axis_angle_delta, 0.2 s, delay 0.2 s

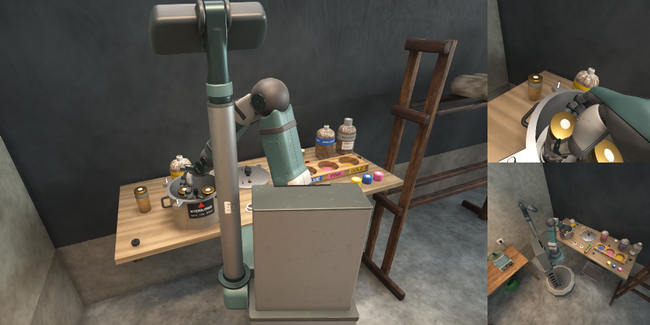R 359 395 154, -14 39 -91, 94 34 0, 48, tips 16 12 124, 24 75 125, 6 75 125. Base. Camera -577 114 762, 89 3 -46, 2 -100 -4

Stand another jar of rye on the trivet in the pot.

position: -0.1 0.1 -0.2; rotation: 0.67 0.20 -0.72 0.7; gripper: 3.4; thumb: 0.2 2.1 -0.3; index: -0.1 -1.1 -0.2; middle: 0.0 -1.0 -0.3
base: 0.0 0.0 0.0
